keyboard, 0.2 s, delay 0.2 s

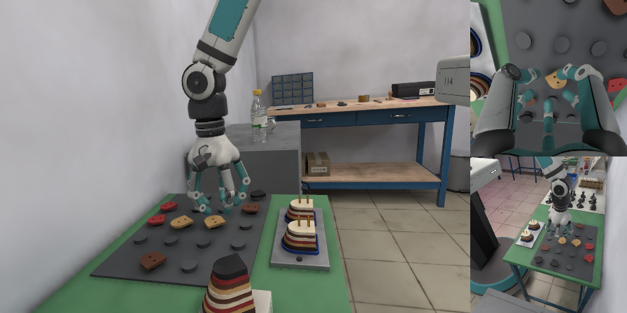R -56 243 545, 1 100 0, -47 1 88, 54, tips 0 -35 147, 33 -11 146, 21 28 146, -21 28 147, -33 -11 146. Base. Camera 303, -2 26 97, 100 9 0

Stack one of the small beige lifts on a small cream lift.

> f1 x1
